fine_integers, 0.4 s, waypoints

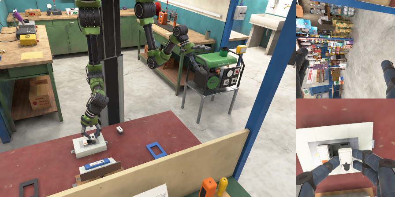R 420 -461 83, 1 4 -100, 30 95 4, 18, tips 0 -17 145, 12 18 146, -12 18 147. L 621 220 451, 97 0 -26, -26 0 -97, 126, tips 0 75 145, 12 -74 147, -12 -74 147. Base. Camera 1279 -858 921, -61 59 -54, 67 74 4
42022,-46094,8253,4697,31010,694,1791,0,-1708,14504,1152,1797,14631,-1152,1788,14654,62134,21961,45069,-13980,14004,-10693,12610,0,7518,14543,1151,-7406,14654,-1152,-7406,14654,0,0,0

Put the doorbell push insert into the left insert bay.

41949,-46099,7103,4714,31006,691,324,0,-966,14262,1151,1142,14430,-1152,1161,14465,62138,21953,45069,-13984,14001,-10698,12610,0,7520,14542,1151,-7410,14652,-1151,-7410,14652,21,9,2
